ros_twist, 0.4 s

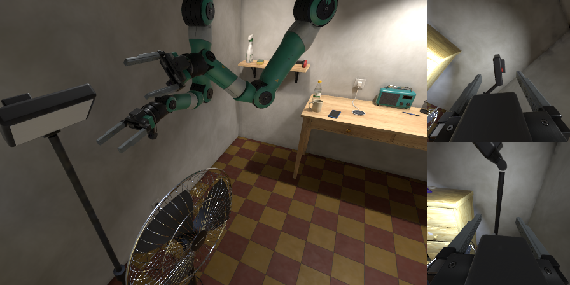R 486 -272 1324, 98 -15 -13, -15 -99 0, 80. L 447 -155 1508, 97 -25 6, -20 -61 77, 80. Base. Camera 873 203 1659, -78 -33 -54, -36 93 -4

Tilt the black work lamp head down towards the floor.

finished: true
